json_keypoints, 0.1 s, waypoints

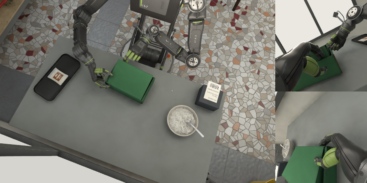R 550 -90 93, -14 95 -27, 85 -3 -53, 45, tips 19 24 123, 23 80 125, 7 87 125, -9 40 64, -21 39 58. L 403 -42 92, 65 -31 -69, -71 6 -70, 33, tips 15 -22 124, 24 -71 125, 6 -69 125, -10 -41 66, -21 -39 59. Base. Camera 893 154 1134, -30 -7 -95, -34 94 4
{"right": {"points": [566.7, -204.6, 125.4, 522.7, -89.2, 110.5, 577.7, -91.0, 76.1], "thumb": [18.6, 23.6, 123.3], "index": [23.1, 79.9, 125.1], "middle": [7.0, 87.2, 124.9], "ring": [-9.5, 40.3, 63.7], "little": [-21.4, 39.0, 57.7]}, "left": {"points": [324.9, -4.4, 174.6, 384.4, -40.1, 73.2, 422.1, -43.5, 110.4], "thumb": [15.0, -22.2, 124.0], "index": [23.9, -71.3, 124.9], "middle": [6.1, -69.0, 124.9], "ring": [-9.7, -40.6, 66.3], "little": [-21.0, -39.5, 59.4]}, "base": [0.0, 0.0, 0.000]}

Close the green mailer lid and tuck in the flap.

{"right": {"points": [565.6, -203.1, 123.8, 537.3, -88.5, 98.5, 559.4, -89.1, 84.5], "thumb": [17.9, 48.8, 115.7], "index": [22.5, 65.6, 123.5], "middle": [6.0, 69.9, 122.1], "ring": [-9.5, 39.8, 62.3], "little": [-20.5, 39.0, 56.4]}, "left": {"points": [327.9, -5.0, 174.4, 385.6, -40.5, 71.5, 425.6, -44.2, 110.5], "thumb": [14.7, -21.3, 124.3], "index": [23.8, -72.0, 125.0], "middle": [6.6, -74.8, 126.1], "ring": [-9.8, -40.8, 65.8], "little": [-20.8, -39.5, 59.5]}, "base": [0.4, -0.6, 0.000]}
